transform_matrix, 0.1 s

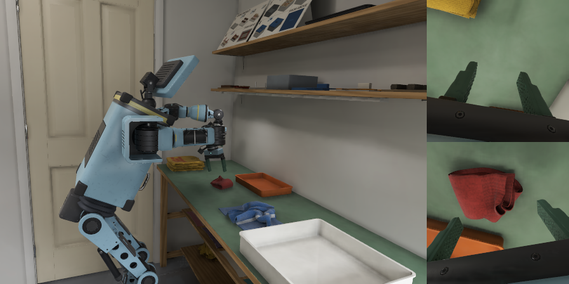R 524 95 894, 20 -11 -97, -42 89 -19, 106. L 644 373 983, 1 -2 -100, 100 1 1, 58. Base. Camera -155 -1409 1341, 39 90 -17, 92 -39 4
right matrix: -0.886 -0.417 0.204 0.524 -0.445 0.888 -0.114 0.095 -0.133 -0.192 -0.972 0.894; gripper: 0.106
left matrix: -0.006 1.000 0.011 0.644 1.000 0.006 -0.017 0.373 -0.017 0.011 -1.000 0.983; gripper: 0.058
base: 0.000 0.000 0.000

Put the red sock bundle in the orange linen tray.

right matrix: -0.763 -0.622 0.176 0.524 -0.640 0.765 -0.071 0.098 -0.090 -0.166 -0.982 0.902; gripper: 0.110
left matrix: -0.006 1.000 0.011 0.644 1.000 0.006 -0.016 0.373 -0.016 0.011 -1.000 0.983
